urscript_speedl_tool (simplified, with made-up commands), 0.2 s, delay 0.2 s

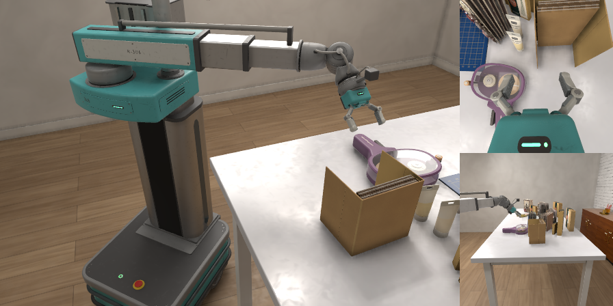R 318 480 813, 27 65 -71, -93 -1 -36, 70. Camera 676, -3 55 83, 100 5 0

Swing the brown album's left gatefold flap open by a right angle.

halt
